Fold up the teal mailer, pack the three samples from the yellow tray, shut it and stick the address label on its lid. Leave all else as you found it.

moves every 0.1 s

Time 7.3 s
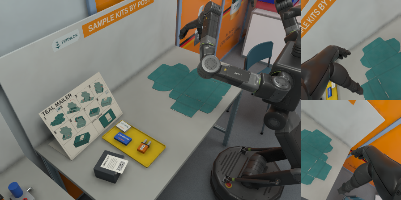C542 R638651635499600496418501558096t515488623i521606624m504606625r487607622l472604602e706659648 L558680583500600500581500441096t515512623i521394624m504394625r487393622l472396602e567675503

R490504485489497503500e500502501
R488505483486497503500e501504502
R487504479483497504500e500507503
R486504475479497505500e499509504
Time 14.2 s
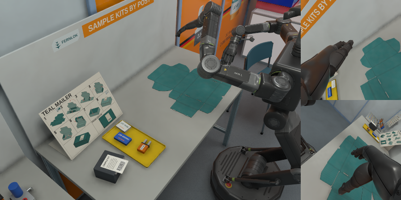C542 R631747617494599490449488414096t515488623i521606624m504606625r487607622l472604602e719698654 L558680583500600500581500441010t556403583i528367607m505389625r483379615l462386595e567675503

Lt477518511i501522514m501570442r507584448l516578470
Lt483512505m501525453r505543440l510551452
Lt490504501i500506503m500502483r501507463l505514460
Lt498503501i500503501m500500493l503499484
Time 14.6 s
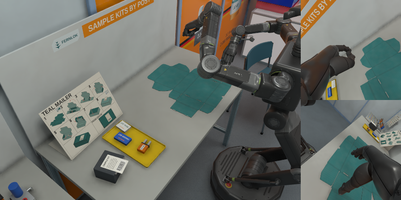C542 R631747617494599490450488414096t515488623i521606624m504606625r487607622l472604602e719698654 L558680583500600500581500441000t533420594i529389621m506460569r490463563l477464560e567675503

Lm500499495r500500496
Rm500497500 Ll501499498
Ri498500500m500480498r500487501l500497502
Ri496500500m500453483r500460494l502476507
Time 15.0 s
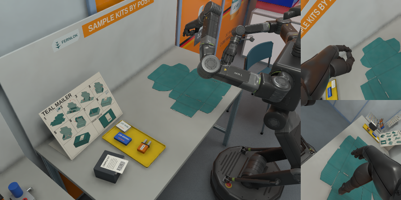C542 R631747617494599490449488414096t515488623i521606624m504601625r488604622l472604602e719698654 L558680583500600500581500441000t533422595i529391621m506459564r490463559l478462555e567675503

Ri495500500m502444459r502439468l506444494 Lt499500500
Rm502459454r503448451l507438465
Ri498500500m502483466r502474452l505460454
Rr501494473l502489463
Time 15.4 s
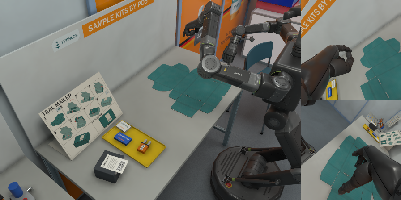C542 R631747617494599490449488414071t515488623i516604624m506544579r490540577l479538576e719698654 L558680583500600500581500441000t532422595i529391621m506459564r490463559l478462554e567675503

Rr500500490l500500487
Rt500501500i500499500r500500497l500501494
R503514498t500506501i500493501 L502511497501506500500
R508535497500500499500t500512501i500489501 L504526495502514501500
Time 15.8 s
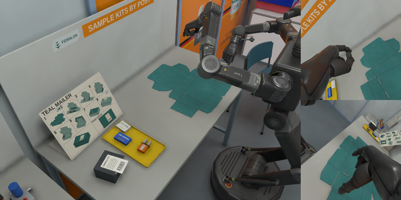C542 R631748617494599490450488414068t515490623i516603624m506543575r490540566l478538560e719699654 L559682583500600500579500439000t532422595i529391621m506459564r490463559l478462554e567676502

R509550497t500514501i499486499 L505538493503519501500
R505552498t500513496i500486492 L505540492504520501500
R503548498t500512489i500486485e494516498 L506541493504520501500
R502539498t501512483i501490484e495510499 L506540493504520501500
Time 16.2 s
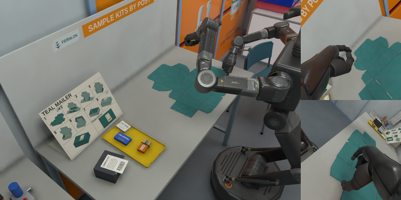C542 R634769616495599490449489415041t516507621i516583618m506543575r490540566l478539559e719706654 L560698581499600505560504420000t532422595i529391621m506459564r490463559l478462554e563690492

R501524499t500508487i500497492e496507499 L506539493504520501500
R501510499t500505492i500499496 L506540493504520501500
R500501499t499503499i500498500m500500499 L506539494504520501500
Rt500499500i500500499 L506540494503521501500
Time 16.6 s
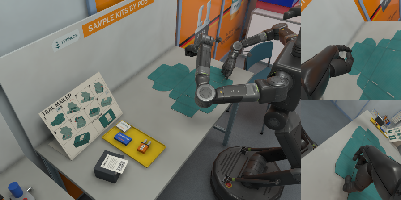C542 R634776616495599490449489414030t516516608i516578608m506543575r490540566l478539559e718708653 L563714579500599510535510407000t532422595i529391621m506459564r490463559l478462554e563703481

Rt500500499i500500499 L505540493503521501500
L505541493503520500500
L506540494504520500500e508521481
L506540494504520501500
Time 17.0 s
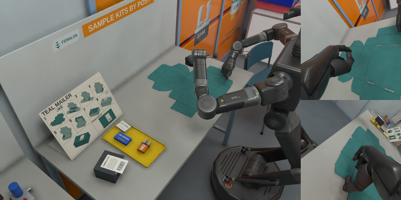C542 R634776616495599490449489414030t516516607i516578607m506543574r490540566l478539559e718708653 L565731577502599514507514401000t532422595i529391621m506459564r490463559l478462554e566714473

L505540493504520502500
L505540494504521501500
L505540494504521501500
L505540495503520501500
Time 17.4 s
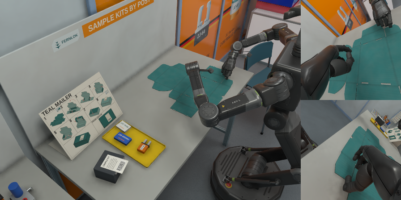C542 R634776616495599490449489414030t516516607i516578607m506543574r490540566l478539559e718708653 L567748575506598518478519404000t532422595i529391621m506459564r490463559l478462554e569722469

L505544496502514501500
L504550497501507501500
L502550497
L501543498
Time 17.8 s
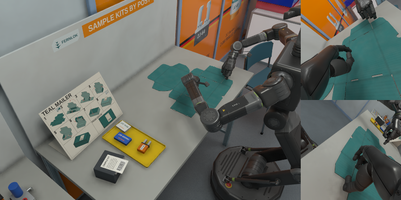C542 R634776616495599490449489414030t516516607i516578607m506543574r490540566l478539559e718708653 L568767573507598519466521408000t532422595i529391621m506459564r490463559l478462554e573731468

L501526499
L501511499
hold
hold
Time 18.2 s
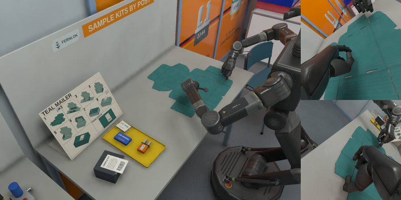C542 R634776616495599490449489414030t516516607i516578607m506543574r490540566l478539559e718708653 L568775573507598519466521408000t532422595i529391621m506459564r490463559l478462554e574733469

hold
hold
L501498499
L501497499
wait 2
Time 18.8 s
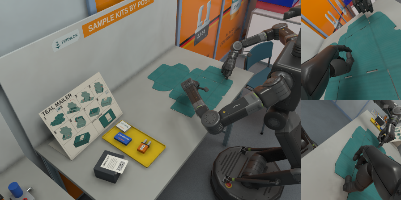C542 R634776616495599490449489414030t516516607i516578607m506543574r490540566l478539559e718708653 L568774573507598519466521408000t532422595i529391621m506459564r490463559l478462554e574733468

hold
Le496494499
Le492485498
Le489477497
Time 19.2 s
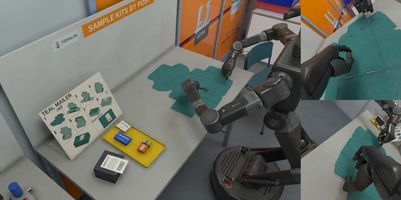C542 R634776616495599490449489414030t516516607i516578607m506543574r490540566l478539559e718708653 L568774573507598519466521408000t532422595i529391621m506459564r490463559l478462554e573731468

Le489475498
Le489474499
Le490475500
Le491475501
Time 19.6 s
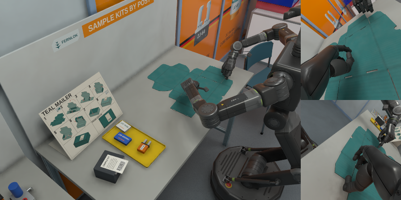C542 R634776616495599490449489414030t516516607i516578607m506543574r490540566l478539559e718708653 L568774573507598519466521408000t532422595i529391621m506459564r490463559l478462554e568720468

Le492476503
Le492476504
Le493477505
Le494478505
